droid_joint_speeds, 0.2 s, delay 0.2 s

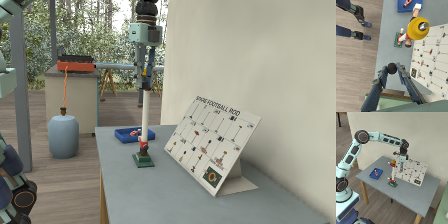R joints 4 42 -36 78 24 67 -155, 547 -257 349, 0 -1 -100, 92 38 0, 30. Torso joints 408. Base. Camera 312 -1081 453, 36 90 -23, 93 -35 7

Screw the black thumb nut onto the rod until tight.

[-0.21, -0.17, 0.14, -0.25, -0.21, 0.30, -0.12, 0.86, 0.000, 0.000, 0.000, 0.00]
